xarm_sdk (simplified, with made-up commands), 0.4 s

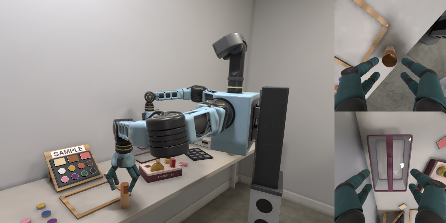R 590 -149 170, 0 0 -100, -95 32 0, 84, tips 18 -50 131, 19 50 131, -19 50 131, -19 -51 131. L 360 359 102, 2 -1 -100, -93 -36 -1, 46, tips 18 31 131, 19 -32 131, -19 -31 131, -19 32 131. Base. Camera -129 924 497, 48 -87 -15, -87 -49 3
right.set_servo_cartesian([590.0, -148.5, 170.0, -179.7, -0.2, -108.9])
right.set_gripper_position(640)
right.move_thumb(18.2, -50.3, 130.7)
right.move_index(18.6, 50.0, 131.3)
right.move_middle(-18.6, 50.3, 131.3)
right.move_ring(-18.6, -50.5, 131.2)
left.set_servo_cartesian([360.0, 359.0, 101.7, -179.4, -0.8, -68.6])
left.set_gripper_position(352)
left.move_thumb(18.2, 30.9, 131.0)
left.move_index(18.6, -31.6, 130.8)
left.move_middle(-18.6, -31.3, 131.3)
left.move_ring(-18.6, 31.6, 130.8)
base.move(0.0, 0.0, 0.0)

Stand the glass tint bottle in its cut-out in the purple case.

right.set_servo_cartesian([590.0, -148.4, 169.9, -179.8, -0.1, -108.9])
right.set_gripper_position(642)
right.move_thumb(18.2, -50.1, 130.7)
right.move_index(18.6, 51.1, 131.1)
right.move_middle(-18.6, 50.9, 131.2)
right.move_ring(-18.6, -50.2, 131.2)
left.set_servo_cartesian([360.2, 359.8, 93.0, -179.3, -0.8, -68.6])
left.set_gripper_position(353)
left.move_thumb(18.1, 30.8, 131.1)
left.move_index(18.6, -31.8, 130.7)
left.move_middle(-18.6, -31.1, 131.2)
left.move_ring(-18.6, 31.8, 130.8)
base.move(0.0, 0.1, 0.0)
